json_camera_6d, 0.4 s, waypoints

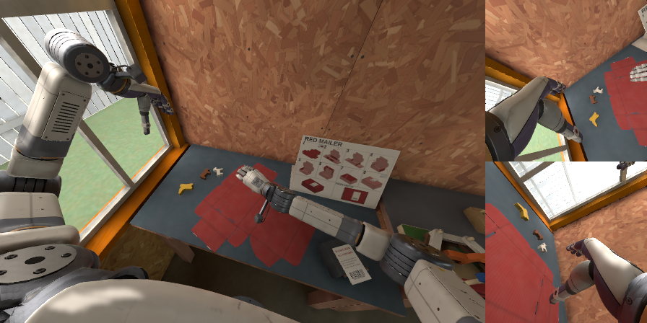R 27 95 729, -9 12 99, -77 -64 1, 96, tips 15 -12 123, 21 106 124, 4 106 125, -13 107 122, -28 104 102. L -264 -131 512, 0 70 72, -28 69 -67, 96, tips 15 12 123, 21 -106 124, 4 -106 125, -13 -107 122, -28 -104 102. Camera 748, 0 -70 -72
{"right": {"position": [0.027, 0.095, 0.729], "rotation": [-0.630, 0.762, -0.150, -0.772, -0.636, 0.010], "gripper": 0.096, "thumb": [0.015, -0.012, 0.123], "index": [0.021, 0.106, 0.124], "middle": [0.004, 0.106, 0.125], "ring": [-0.013, 0.107, 0.122], "little": [-0.028, 0.104, 0.102]}, "left": {"position": [-0.264, -0.131, 0.512], "rotation": [0.959, 0.204, -0.197, -0.284, 0.688, -0.667], "gripper": 0.096, "thumb": [0.015, 0.012, 0.123], "index": [0.021, -0.106, 0.124], "middle": [0.004, -0.106, 0.125], "ring": [-0.013, -0.107, 0.122], "little": [-0.028, -0.104, 0.102]}}

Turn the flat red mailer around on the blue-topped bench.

{"right": {"position": [0.018, 0.176, 0.739], "rotation": [-0.843, 0.441, -0.307, -0.533, -0.761, 0.370], "gripper": 0.096, "thumb": [0.015, -0.012, 0.123], "index": [0.021, 0.106, 0.124], "middle": [0.004, 0.106, 0.125], "ring": [-0.013, 0.107, 0.122], "little": [-0.028, 0.104, 0.102]}, "left": {"position": [-0.264, -0.131, 0.512], "rotation": [0.959, 0.204, -0.197, -0.284, 0.689, -0.667], "gripper": 0.096, "thumb": [0.015, 0.012, 0.123], "index": [0.021, -0.106, 0.124], "middle": [0.004, -0.106, 0.125], "ring": [-0.013, -0.107, 0.122], "little": [-0.028, -0.104, 0.102]}}
